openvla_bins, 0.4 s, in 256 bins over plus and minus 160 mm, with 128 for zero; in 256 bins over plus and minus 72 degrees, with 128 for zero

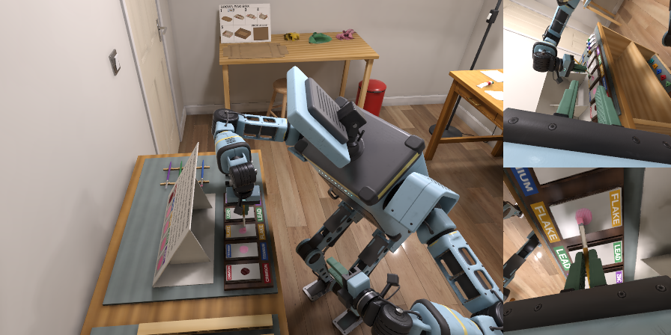R -29 158 1208, 0 65 76, -100 5 -5, 8. L 219 268 907, -42 -39 82, 23 83 51, 28. Base. Camera 972, -1 -78 -63

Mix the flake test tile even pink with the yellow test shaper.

115 128 129 128 128 128 16 128 128 128 128 128 128 65 128 128 128
